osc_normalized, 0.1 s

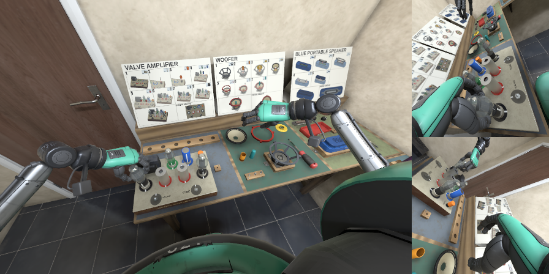R 432 -305 242, 52 7 -85, 28 93 24, 61, tips 15 8 124, 24 85 125, 6 85 125, -10 40 66, -21 39 60. L 376 155 154, 1 1 -100, -41 91 0, 41, tips 15 -18 124, 24 -73 125, 7 -74 125, -10 -43 56, -22 -42 51. Base. Head -14 46. Camera 89 -20 602, 66 -17 -73, -25 -97 1

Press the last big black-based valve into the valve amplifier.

[0.000, 0.000, 0.000, 0.000, 0.000, 0.000, -0.27, 0.000, 0.000, 0.000, 0.000, 0.000, 0.000, 0.000, 0.000, 0.000, 0.000, 0.000, 0.000, 0.000, 0.000, 0.000, 0.000, -0.003, -0.001, 0.000, 0.000, 0.000, 0.47, 0.000, 0.000, 0.000, 0.000, 0.000, 0.000, 0.000, 0.000, 0.000, 0.000, 0.000, 0.000, 0.000, 0.000, 0.000, 0.000, 0.000, 0.000, 0.000, 0.000]
